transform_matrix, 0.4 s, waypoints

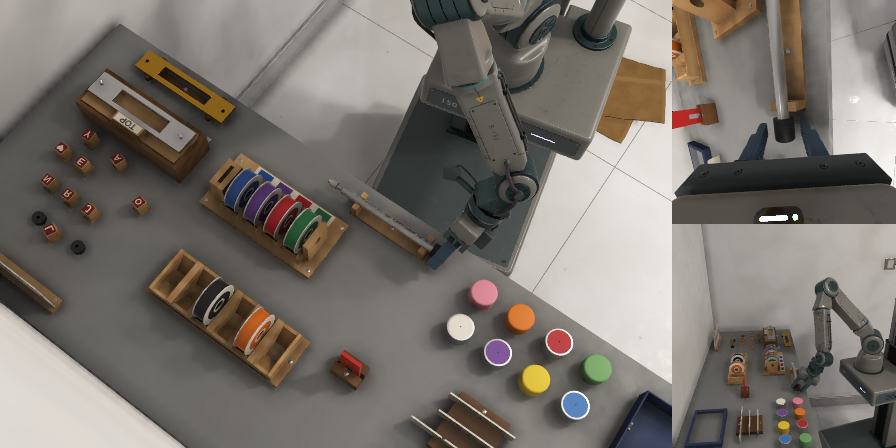R 494 36 35, 48 -29 -83, -82 18 -54, 46. Camera 1047 51 1437, -35 -14 -93, -40 92 1
matrix: -0.311 -0.822 0.477 0.494 -0.938 0.184 -0.295 0.036 0.154 -0.539 -0.828 0.035; gripper: 0.046

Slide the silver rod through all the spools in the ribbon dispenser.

matrix: -0.311 -0.822 0.477 0.494 -0.938 0.185 -0.294 0.036 0.154 -0.539 -0.828 0.034; gripper: 0.000
